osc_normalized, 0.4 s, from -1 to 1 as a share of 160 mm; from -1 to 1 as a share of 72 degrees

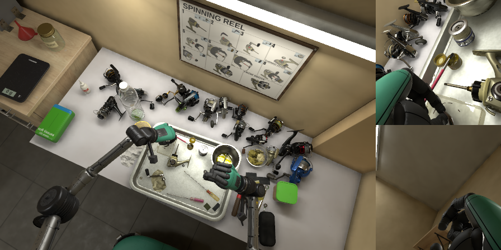R 546 -76 236, -7 100 0, -2 0 100, 10, tips 17 29 106, 18 65 108, 6 43 74, -10 40 66, -21 39 60. L 668 107 17, 1 -1 -100, -73 68 -1, 0, tips 15 -41 122, 17 -55 123, 6 -44 69, -10 -40 61, -21 -40 55. Base. Camera 399 -78 1039, 34 12 -93, 35 -94 0

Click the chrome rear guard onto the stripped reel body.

[0.000, 0.000, 0.000, 0.000, 0.000, 0.000, 0.78, 0.000, 0.000, 0.000, 0.000, 0.000, 0.000, 0.000, 0.000, 0.000, 0.000, 0.000, 0.000, 0.000, 0.000, 0.000, 0.008, 0.027, -0.002, 0.004, -0.001, 0.054, 1.00, -0.009, 0.028, 0.010, -0.008, -0.027, 0.009, 0.000, -0.001, -0.017, -0.002, -0.009, -0.007, -0.006, -0.006, -0.011, 0.000, 0.000, 0.000]
